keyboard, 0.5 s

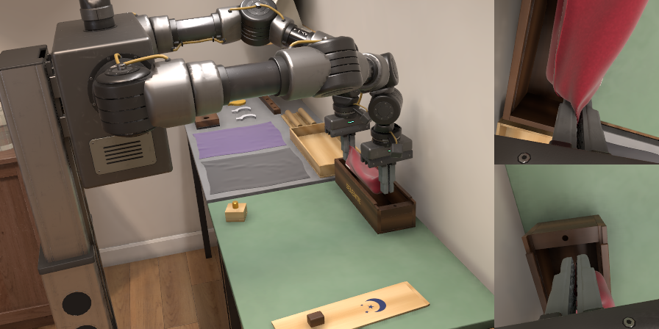R 271 642 1246, 1 100 1, -96 2 -28, 4. L 212 641 1451, 1 100 1, -96 2 -28, 3. Base. Camera 749, -4 40 91, 99 10 0

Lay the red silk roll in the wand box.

R> d6 w20 e3 x3 L> d18 r1 w22 e3 x3
